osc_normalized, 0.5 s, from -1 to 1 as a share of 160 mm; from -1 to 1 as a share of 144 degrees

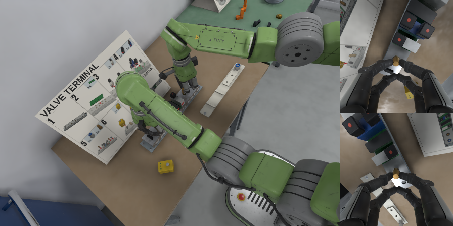R 545 -4 71, -3 -1 -100, 89 -45 -2, 9, tips 18 -13 146, 18 12 146, -18 6 146, -18 -5 146. L 543 211 69, 0 3 -100, -90 -43 -1, 10, tips 18 12 146, 18 -14 146, -18 -4 146, -18 7 146. Base. Camera 228 330 699, 42 -28 -86, -77 -61 -18

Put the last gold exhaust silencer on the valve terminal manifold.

[0.005, -0.002, -0.045, -0.002, 0.003, 0.000, 1.00, 0.000, 0.000, 0.000, 0.000, 0.000, 0.000, 0.000, 0.000, 0.000, 0.000, 0.000, 0.000, -0.001, 0.002, -0.036, 0.000, 0.000, 0.000, 1.00, 0.000, 0.000, 0.000, 0.000, 0.000, 0.000, 0.000, 0.000, 0.000, 0.000, 0.000, 0.000, 0.000, 0.000, 0.000]
